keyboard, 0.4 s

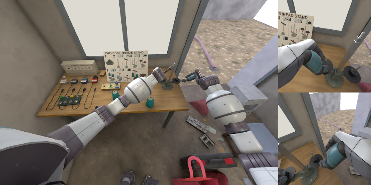R 407 603 643, -48 74 47, 70 0 71, 27, tips 21 26 153, 22 91 155, 9 55 93. L 211 619 681, 54 80 27, 45 -1 -89, 12, tips 21 -35 153, 23 -80 155, 9 -56 79. Base. Camera 752, 0 78 63, 100 0 0

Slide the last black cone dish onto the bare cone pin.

R> x1 L> f24 w1 x12
